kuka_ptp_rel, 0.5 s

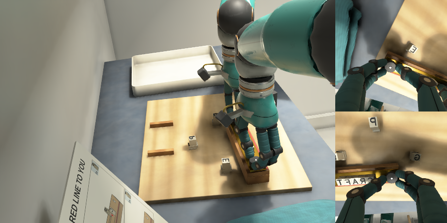R joints 123 56 -84 113 -80 82 -17, 450 -74 65, 0 0 -100, 16 -99 0, 17, tips 0 -17 146, 12 17 146, -12 16 146. L joints 140 58 -104 119 -73 67 24, 424 77 66, 1 -1 -100, 52 -85 1, 17, tips 0 17 146, 12 -16 146, -12 -17 146. Torso joints 364. Base. Camera 485 659 526, 15 -85 -51, -99 -10 -11

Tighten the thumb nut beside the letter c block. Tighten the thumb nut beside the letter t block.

R: PTP_REL {A1 3.51, A2 0.35, A3 -4.32, A4 -0.15, A5 1.83, A6 -2.90, A7 62.40}
R: GRIP(1.9)
L: PTP_REL {A1 -4.14, A2 0.56, A3 5.34, A4 0.38, A5 -2.13, A6 3.70, A7 -61.64}
L: GRIP(1.8)
